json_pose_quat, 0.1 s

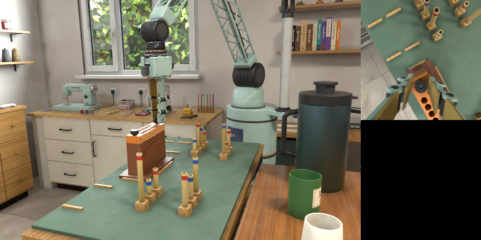R 720 158 207, 0 0 -100, 2 100 0, 38. Base. Camera 1356 1272 453, -54 -81 -20, -83 56 -3
{"arm": {"position": [0.720, 0.158, 0.207], "rotation": [0.002, -0.010, -1.000, 0.001], "gripper": 0.038}, "base": [0.000, 0.000, 0.000]}

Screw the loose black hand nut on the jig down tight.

{"arm": {"position": [0.721, 0.159, 0.207], "rotation": [0.001, -0.010, -1.000, 0.002]}}
